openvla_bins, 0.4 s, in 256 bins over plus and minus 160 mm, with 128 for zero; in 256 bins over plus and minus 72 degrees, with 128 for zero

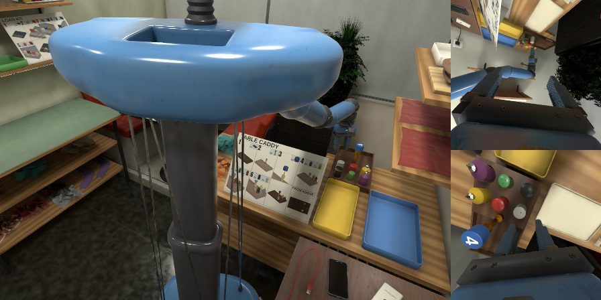R 597 -14 1385, 0 88 48, -100 3 -5, 40. L 91 -268 1250, 82 54 17, 19 -55 81, 94. Base. Camera 915, 2 -83 -56

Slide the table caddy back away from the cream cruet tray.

125 125 130 132 148 141 108 128 128 128 128 128 128 255 128 128 128
